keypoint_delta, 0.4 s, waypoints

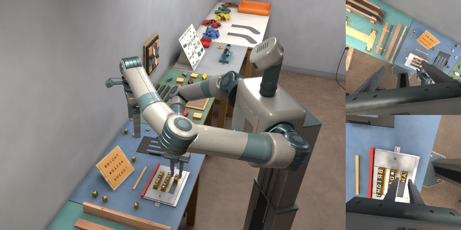R 57 1292 1296, 0 100 0, 96 0 -28, 32. L -132 815 1095, 0 100 0, -26 0 96, 128. Base. Camera 1359, 2 57 82, 100 -3 0

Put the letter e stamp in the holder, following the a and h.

R528490592495501472505501528 L500500500500500501500500501 B500500500
